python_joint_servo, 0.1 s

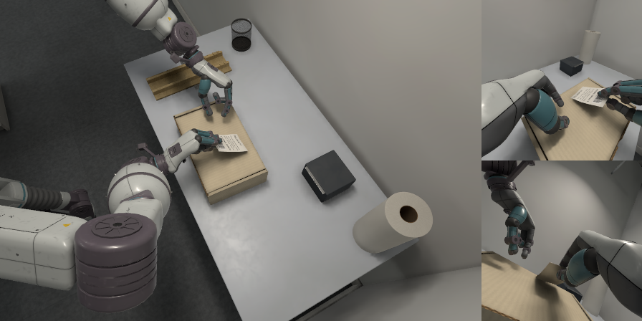R joints -62 142 34 124 -24 -94 135, 701 -173 159, 82 -2 -57, 57 -1 82, 0, tips 21 51 152, 25 67 154, 9 55 79. L joints 128 20 -145 90 31 12 127, 754 -51 145, -28 -51 -81, -90 44 3, 13, tips 21 -35 153, 23 -82 155, 9 -55 93. Torso joints 520. Base. Camera 574 -627 992, 19 39 -90, 90 -43 0
right.servo_j([-1.088, 2.484, 0.585, 2.157, -0.423, -1.645, 2.361])
right.gripper.move(0.000)
right.move_thumb(0.021, 0.051, 0.152)
right.move_index(0.025, 0.067, 0.154)
right.move_middle(0.009, 0.055, 0.079)
left.servo_j([2.239, 0.352, -2.525, 1.575, 0.538, 0.207, 2.218])
left.gripper.move(0.013)
left.move_thumb(0.021, -0.035, 0.153)
left.move_index(0.023, -0.082, 0.155)
left.move_middle(0.009, -0.055, 0.093)
torso.move(0.520)
base.move(0.000, 0.000, 0.000)

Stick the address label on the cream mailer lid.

right.servo_j([-1.153, 2.483, 0.588, 2.150, -0.481, -1.696, 2.358])
right.move_thumb(0.022, 0.057, 0.150)
right.move_index(0.026, 0.060, 0.151)
left.servo_j([2.234, 0.351, -2.525, 1.573, 0.538, 0.208, 2.218])
left.gripper.move(0.014)
left.move_thumb(0.021, -0.034, 0.153)
left.move_index(0.023, -0.083, 0.155)
